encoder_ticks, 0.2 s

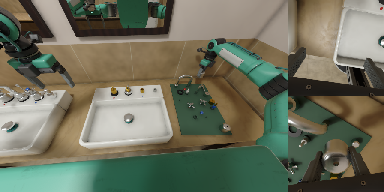R joints 82 51 -79 64 83 -92 -23, 704 -491 167, 0 -1 -100, 57 -82 0, 47. L joints 102 68 -77 122 -73 108 -123, 446 332 351, 0 1 -100, 0 -100 -1, 110. Torso joints 642. Base. Camera 132 -6 628, 63 -5 -77, -8 -100 0
2977,2630,1152,2778,2991,1002,1791,47,3209,2822,1172,3431,1216,3278,644,110,642,0,0,2048

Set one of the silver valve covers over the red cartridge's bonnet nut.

2989,2622,1165,2852,2993,969,1895,38,3209,2822,1172,3430,1216,3278,644,110,642,0,0,2048
